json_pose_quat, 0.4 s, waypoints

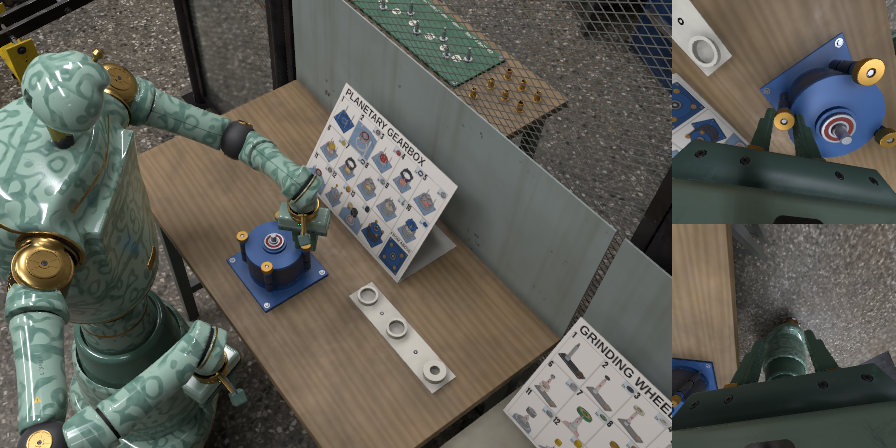R 369 -342 173, 1 1 -100, -50 -87 -1, 55. L 498 69 122, 0 0 -100, -99 12 0, 27. Base. Camera 639 -918 1511, -4 60 -80, 100 7 0
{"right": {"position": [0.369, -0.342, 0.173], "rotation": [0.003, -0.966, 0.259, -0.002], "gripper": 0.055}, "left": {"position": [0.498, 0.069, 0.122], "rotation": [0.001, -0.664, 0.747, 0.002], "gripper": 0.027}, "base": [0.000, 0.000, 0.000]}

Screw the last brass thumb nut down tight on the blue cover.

{"right": {"rotation": [0.004, -0.966, 0.260, -0.002]}, "left": {"position": [0.497, 0.068, 0.122], "rotation": [-0.003, -0.661, 0.751, 0.001], "gripper": 0.042}}
